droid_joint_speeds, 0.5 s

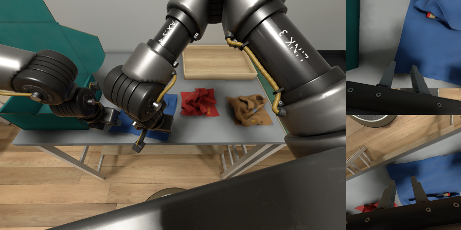R joints 113 -10 -111 126 -72 -2 67, 387 -30 52, 28 -11 -95, 41 91 1, 34. L joints 110 22 -116 131 -62 -17 -8, 458 133 50, 30 -13 -95, -40 -92 0, 34. Torso joints 629. Base. Head -14 55. Camera 120 -17 514, 56 -14 -82, -24 -97 0

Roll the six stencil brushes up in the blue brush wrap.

[0.00, -0.06, 0.01, 0.03, -0.02, 0.00, 0.09, 0.69, 0.00, 0.02, 0.00, 0.03, 0.00, 0.01, 0.00, 0.69, 0.000, 0.000, 0.000, 0.000, 0.00, 0.00]
